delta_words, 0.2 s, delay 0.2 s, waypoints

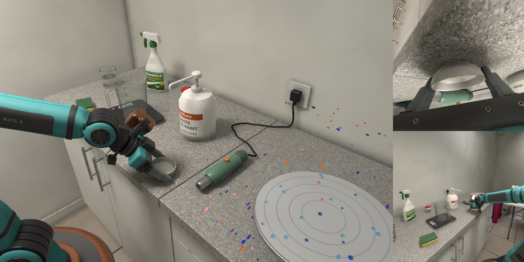R -109 556 657, 66 74 12, -18 0 98, 83. Camera 575, -1 54 84, 100 2 0

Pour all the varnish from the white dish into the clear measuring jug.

R right 1 up 13 away 1 tipaway 0 close 10
